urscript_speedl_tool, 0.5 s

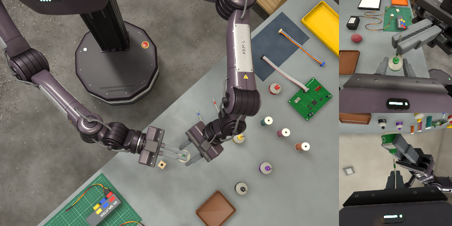R 43 795 -3, 96 0 -28, 28 0 96, 3. L 49 873 -5, -60 65 -46, -61 0 79, 40. Camera 994, 0 99 15, 100 0 0

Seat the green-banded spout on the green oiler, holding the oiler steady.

speedl(in_tool([0.010, -0.001, -0.001, 0.00, 0.00, 0.00]), a=5) # right
rq_move(255) # right
speedl(in_tool([0.000, 0.000, 0.000, 0.00, 0.00, 0.00]), a=5) # left
rq_move(184) # left
